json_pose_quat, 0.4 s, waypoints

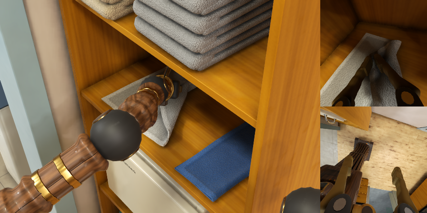R 389 -195 1400, 0 0 -100, 0 -100 0, 100. L 681 442 1265, 64 50 -59, 61 -79 -1, 4. Camera 27 -363 2137, 45 58 -68, 77 -63 -4
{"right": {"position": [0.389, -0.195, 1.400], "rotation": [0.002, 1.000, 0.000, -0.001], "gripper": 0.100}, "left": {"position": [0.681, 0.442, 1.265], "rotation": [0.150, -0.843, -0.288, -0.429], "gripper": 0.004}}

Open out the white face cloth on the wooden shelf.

{"right": {"position": [0.388, -0.194, 1.400], "rotation": [0.002, 1.000, 0.000, 0.000]}, "left": {"position": [0.685, 0.439, 1.291], "rotation": [0.121, -0.861, -0.234, -0.436]}}
